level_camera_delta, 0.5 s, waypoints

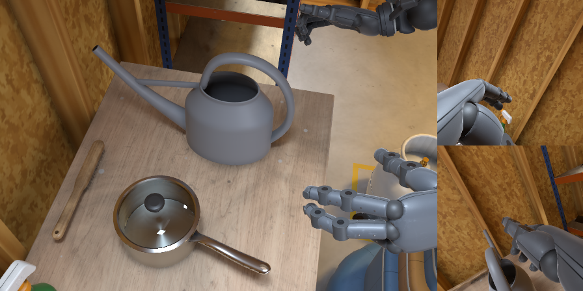R 184 639 695, -71 49 -51, -61 -5 79, 0, tips 67 95 80, 27 81 105, 6 85 111, -16 79 106. L 151 454 278, -59 43 68, 78 13 61, 96, tips 17 13 122, 29 -106 124, 6 -107 125, -13 -40 67. Camera 963, 0 81 58, 100 0 0

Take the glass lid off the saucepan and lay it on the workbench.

R500500500500500500500t500500500i500500500m500500500r500500500 L402613554490499485500t500495502i500505501m500503500r500500500
